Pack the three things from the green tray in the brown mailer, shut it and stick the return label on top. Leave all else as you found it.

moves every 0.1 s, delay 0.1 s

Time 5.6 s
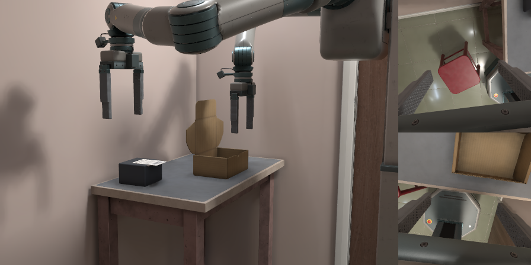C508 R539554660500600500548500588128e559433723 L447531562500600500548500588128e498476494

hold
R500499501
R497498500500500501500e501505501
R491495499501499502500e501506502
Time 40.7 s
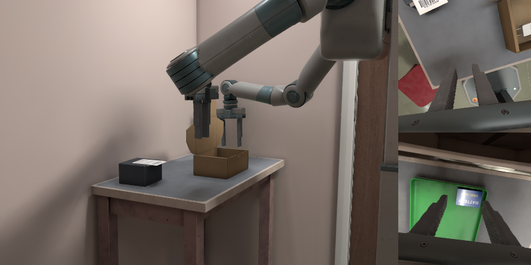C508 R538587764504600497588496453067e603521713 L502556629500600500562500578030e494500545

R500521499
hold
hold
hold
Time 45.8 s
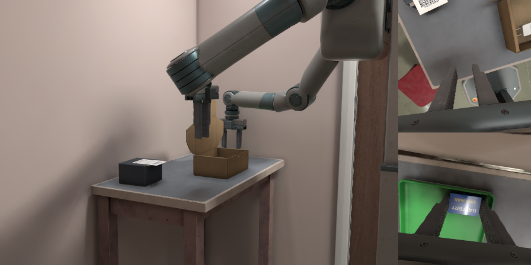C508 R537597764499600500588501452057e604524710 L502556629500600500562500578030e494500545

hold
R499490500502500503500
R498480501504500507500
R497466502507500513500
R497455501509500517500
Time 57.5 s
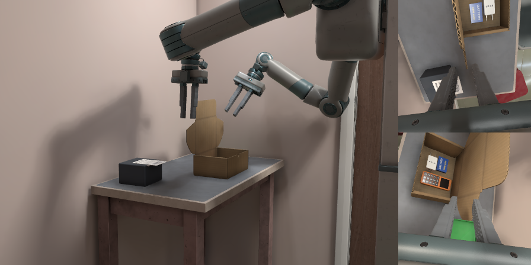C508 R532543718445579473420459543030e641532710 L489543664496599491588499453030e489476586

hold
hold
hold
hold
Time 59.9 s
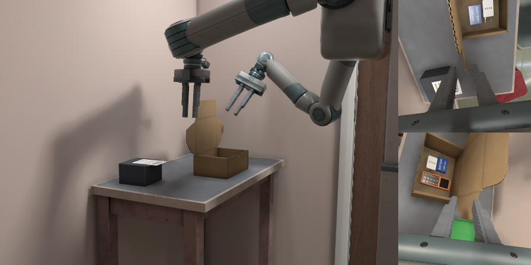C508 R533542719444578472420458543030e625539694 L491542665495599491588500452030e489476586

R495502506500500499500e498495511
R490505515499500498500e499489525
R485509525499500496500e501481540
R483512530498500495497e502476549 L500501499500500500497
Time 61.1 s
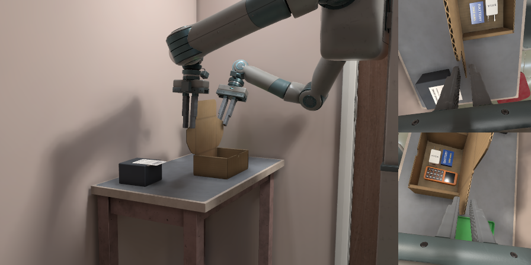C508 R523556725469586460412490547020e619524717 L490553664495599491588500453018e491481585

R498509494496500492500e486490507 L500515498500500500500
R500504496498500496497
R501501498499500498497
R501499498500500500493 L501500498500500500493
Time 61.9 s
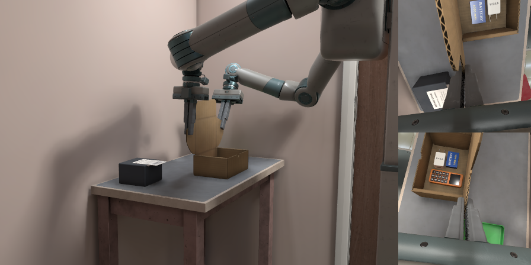C508 R522560724476587456412500547004e615521720 L490558664495599491588500452004e492484585

hold
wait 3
R501499498500500500504 L500499498500500500504
R502498498
hold
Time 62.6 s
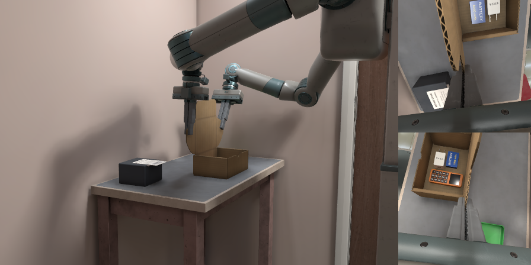C508 R522560724476586456412500547002e614521720 L490558664495599491588500452002e492484585

L501499498
hold
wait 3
Re494502495
Re488507486
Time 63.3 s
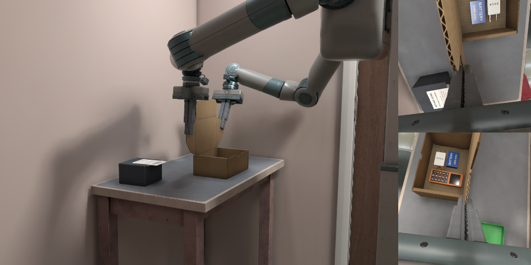C508 R522560724476587456412500547002e615521720 L490558664495599491588500452002e492484585

Re482512476
Re477513470
Re474513468
Re473511468
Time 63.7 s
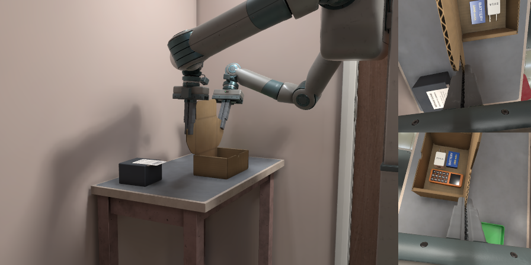C508 R522560724476587456412500547002e611524715 L490558664495599491588500452002e492484585

Re476508472
hold
hold
hold
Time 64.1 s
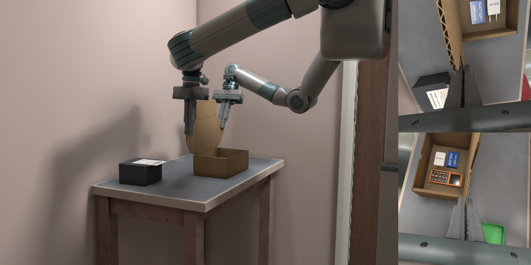C508 R522560724476587456412500547002e604527706 L490558664495599491588500452002e492484585

hold
hold
R501498499500503500500 L501499497500497500500
R502498498500506500500e507503501 L503499497500494500500
R504498497500511500500e514505501 L505499496500489500500
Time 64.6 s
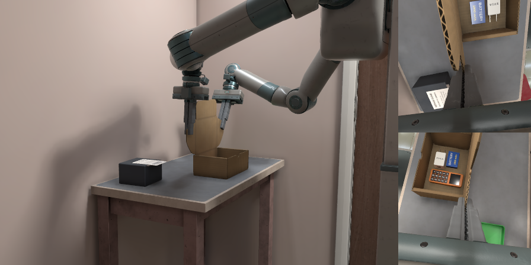C508 R522560724476586456412500547002e604527705 L490558664495599491588500453002e492484585

R505498497500514500500e521507503 L506499496500486500500
R506498496500518500500e527509501 L508499496500482500500
R507498495500522500500e530510499 L510499496500478500500
R507498493500524500500e532511496 L511499496500476500500
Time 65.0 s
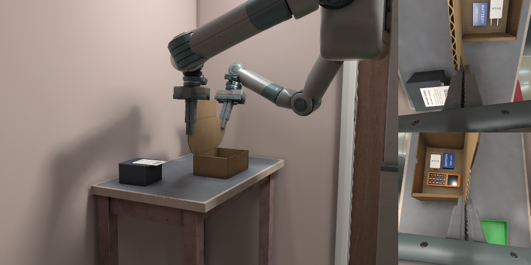C508 R523560723471587459419500559002e610530705 L491558663496599490593500465002e492485584

R507498492500526500500e533511495 L511499496500474500500
R506499492500526500500e531511493 L512499496500474500500
R506499491500526500500e525512487 L512499497500473500500
R505499491500526500500 L512499498500474500500
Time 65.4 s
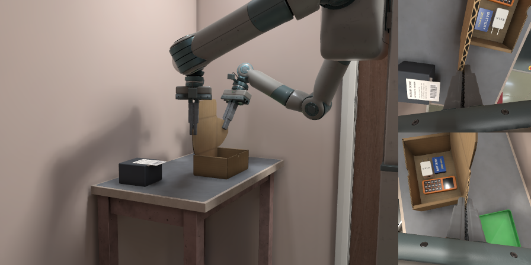C508 R525560721461587469437500578002e620533703 L494558662499599490599500490002e494488584

R505499491500526500500 L512499500500474500500
R504499491500526500500 L511499501500474500500
R504499490500526500500 L511499501500473500500
R503498490500526500500 L511499502500473500500
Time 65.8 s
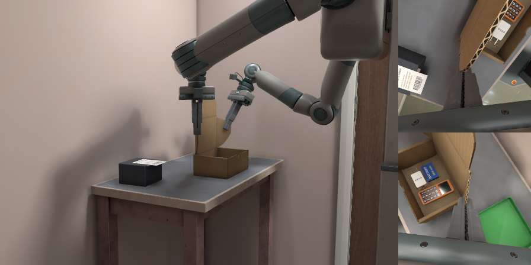C508 R527560719453586482464500593002e627539694 L498558662502599490598500521002e496491584

R502498490500526500500 L511499503500473500500
R501499490500526500500 L511499504500474500500
R501499490500526500500 L511499504500474500500
R501499490500526500500e491509460 L510499505500474500500
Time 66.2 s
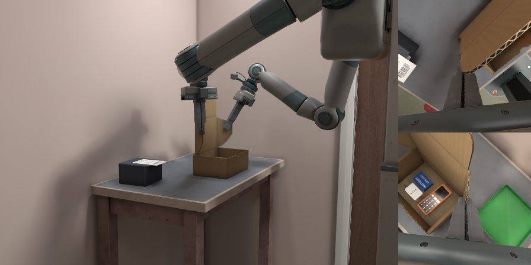C508 R527560716450586494488500599002e627542686 L501558663504599491589500545002e497494584

R500499490500526500500 L510499506500474500500
R500499489500526500500 L509500506500474500500
R499499490500525500500 L509499507500474500500
R499499490500524501500 L508500507501475500500
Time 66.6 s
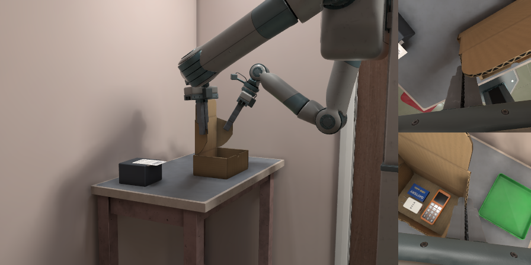C508 R527560714451587508516500599002e625545673 L504558665507599492574500568002e500497586

R499499491500522501500 L508500506501477501500
R500500491501520503500 L508501505502480503500e505507499
R501501492502517505500 L509502503504483505500
R504502492504513509500 L510504501506486508500
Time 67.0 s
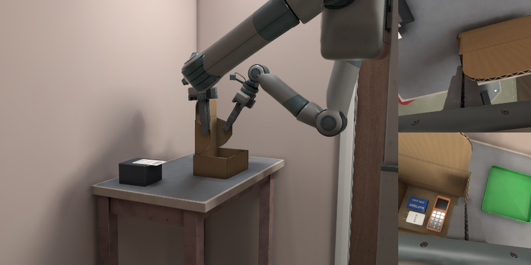C508 R527560711453586521540500592002e622546662 L506558668508600495554500584002e502500587

R506504492505510512500 L512506499507489511500
R509506492507507515500 L513509497509493514500
R511508492508505517500 L513511495510496517500
R512510492510502520500 L513513494511498519500
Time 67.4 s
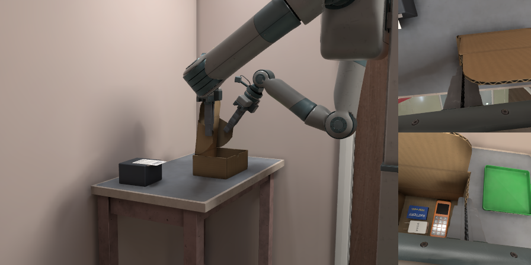C508 R528561709447579531552501586002e629547650 L509560668497600502543500590002e504504583

R512511492511501521500 L513515493512499521500
R512512493512500521500 L513517493512499521500
R511513493511500521500 L512517493512500521500
R510512494511500520500 L511517494511500520500e512518484
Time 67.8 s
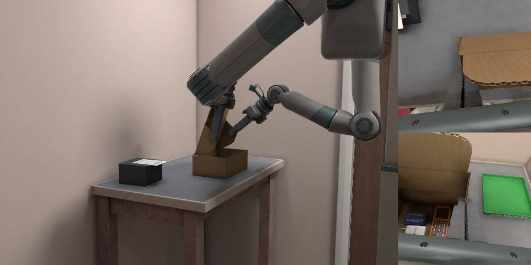C508 R531565707432562540553503585002e648546640 L513564666476596513541498591002e506510576

R509512495510500518500 L510516495510500518500e511516487
R507510496508500515500 L508514496509500516500
R506508497507500512500 L506511497507500512500
R504504497504500508500 L504507498505500508500
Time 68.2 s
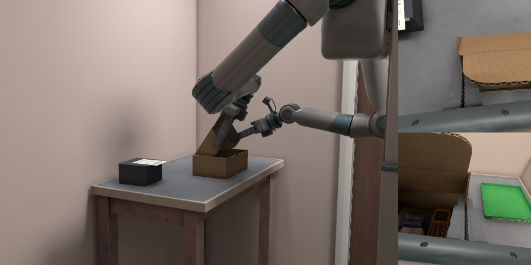C508 R534569706422541546552504585002e661544634 L516569665457587524542496591002e510515572

R503502498
hold
hold
hold
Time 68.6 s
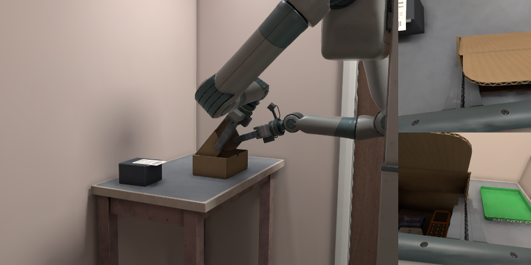C508 R534570705419534548552504585002e664543632 L516571664451583527542495590002e512517570

hold
hold
L501500499500500500514
hold
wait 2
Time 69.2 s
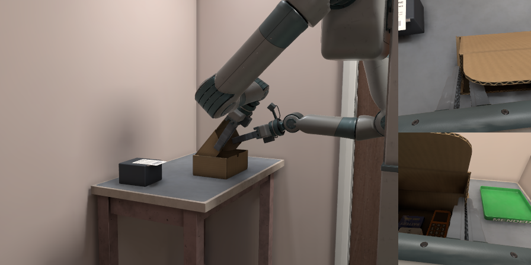C508 R535570705419534548552505585002e664543632 L517571664451583527542495590016e512518570

L501497499
L506489497
L511480493
L516470489499502501500
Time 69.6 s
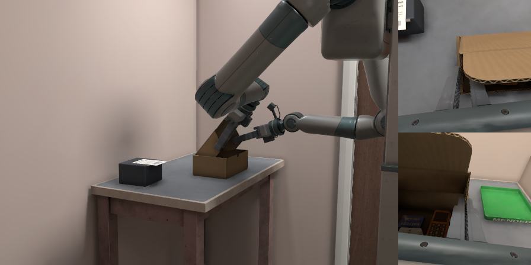C508 R535570705419535547552504585002e664543632 L517571664451583527542495590016e512518570

L517466485498505502500e492492501
L511470481495512504500e483485494
L503476478493519505500e475478486
R501499500501499500500 L495481473489528507500e466470477
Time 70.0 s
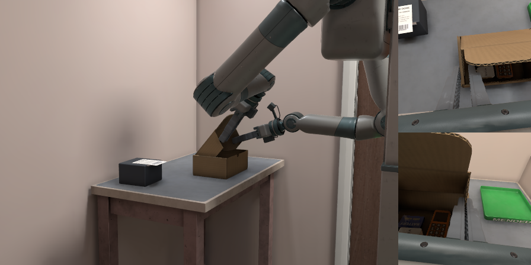C508 R535570705419534547552505585002e664543632 L521562660451583528547497588016e510516570

R501499500502498500500 L490481471487534508506e460461472
R501499500502497499500 L485476479484540510500
R501499500503497499500 L481470491483544511512
R501499501503497499500 L478465503482547511500
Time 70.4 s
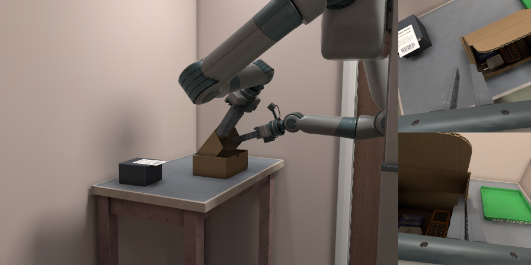C508 R535570705418534547551503586002e665543634 L519556653454582534572512568022e499505563

R502499501502497499500 L477462511482547511507e459425500
R501499501502498500500 L477462515482546511500e464425503
L479463517483544511506e471428507
R501499500 L486469521485539510500e480440513
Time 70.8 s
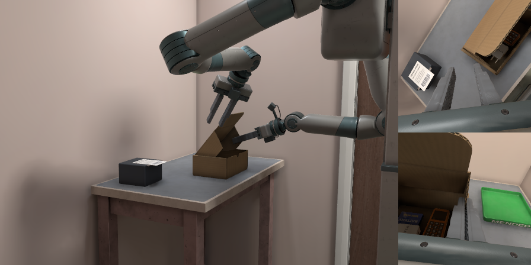C508 R535570706417535545548500588002e667543638 L512545655462584539592531522036e486484562

L496475527487534508506e488451523
L509483536489528507500e497465538
L520491543491523506505e505477550
L528496549493519505500e511485557
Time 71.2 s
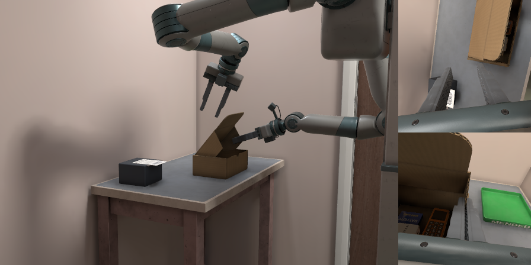C508 R535570706417534545547500588002e667543638 L509537662469587539589540481048e481468568

L531500548494516504500
L529503538496512503500
L527507524497509502500
L522511509
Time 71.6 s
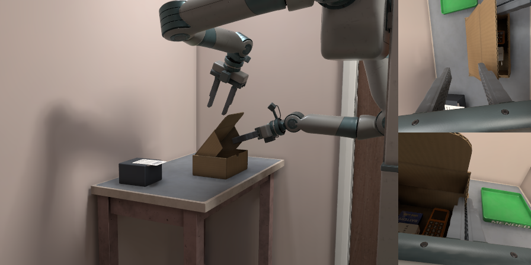C508 R535570706417534545547500588002e667543638 L517536677472588538582542461053e485464585

L519513499
L515514494
L514515493
L512517494500500500503
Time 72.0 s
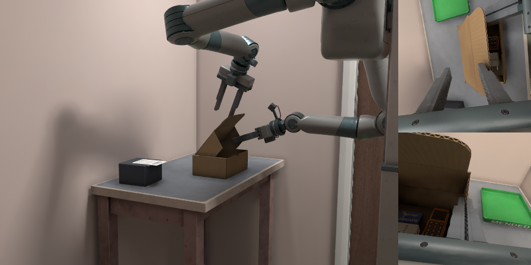C508 R535570706417534545548500588002e667543638 L523540679473589538580542457053e487466589

L511519494500500500503
L509521495
L506521496
L504522497
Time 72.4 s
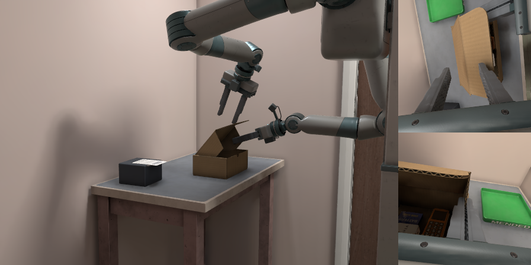C508 R535571706417533545547500588002e667543638 L526545677473588538580543457055e489471590

L502521498
L502516499
hold
hold
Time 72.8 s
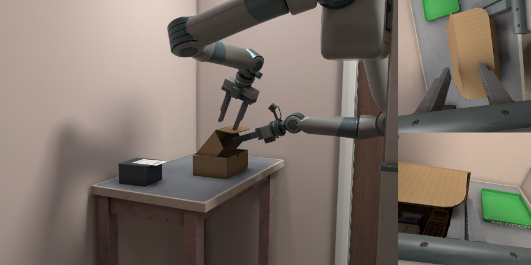C508 R535570706417533545547500588002e667543638 L527551677473588538579543457055e490475589

hold
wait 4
R500499500
hold
hold
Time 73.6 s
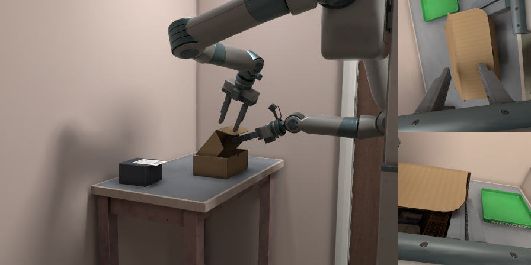C508 R535570706417533545547500588002e667543638 L527552677473588538579543457055e490476589

R501499500500500499510
hold
hold
L499500499
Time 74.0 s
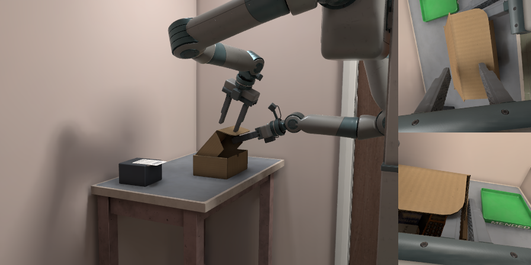C508 R535570706417533544547500588012e667543638 L527552677473589538580542457056e490476589

R505497497
R515493492
R526489486
R535486482499500499500
R535485493497499496495
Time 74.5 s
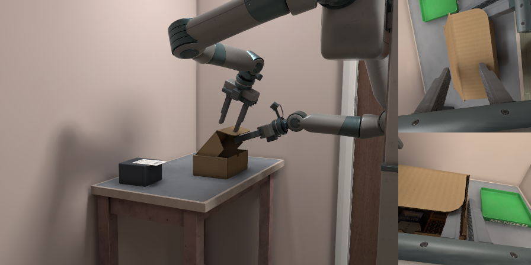C508 R538569704417534544547500588012e670542637 L527552677474589538580542457056e490476589

R527489514492498491500
R512494536487497484497
R495500548483495478500
R477503548480494475500
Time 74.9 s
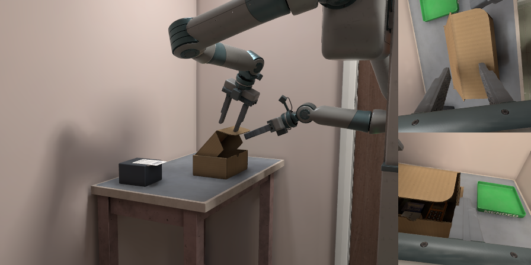C508 R547566706419543541546502589000e679540643 L527552677473589538580542457056e490476589

R462505540479494473500
R453506532478494472500
R448506526478494471500e390494585
R446505523478494470500e384483575
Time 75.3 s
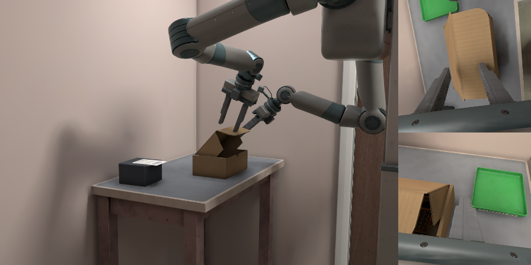C508 R537568720432570524542510590000e660543676 L527552677473589538580542457056e490476589

R445505519478493470500e380472564
R445506511479493471500
R449511491481494475500
R454516469484495479500
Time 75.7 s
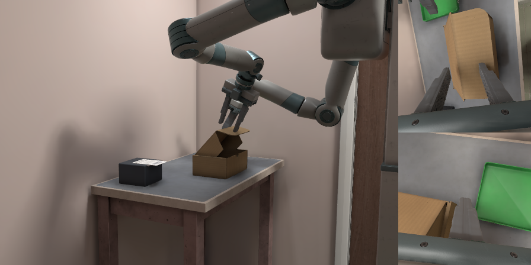C508 R520571727457590502540518590000e625537697 L527552677473589538580542457056e490476589

R462522450488497484500
R469525439491498488500
R474526437493498491500
R479524441495498493500
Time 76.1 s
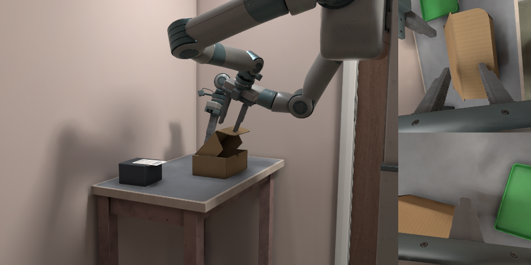C508 R507577716476596485541524588000e602531697 L527552677473589538580542457056e490476589

R487519452496499495500
R495513462
R502508473
R506505481 L500501499
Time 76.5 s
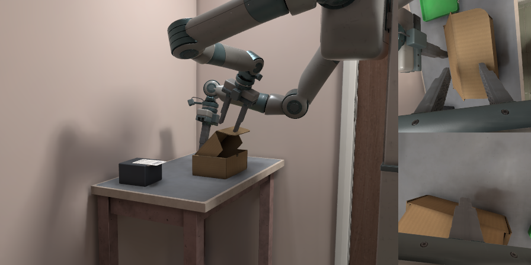C508 R502584699483596480541525588000e595531689 L527552677473589538580542457056e490476589

R505503489 L499505500
L497511501
L496515502e502507499
L495518502e502507499
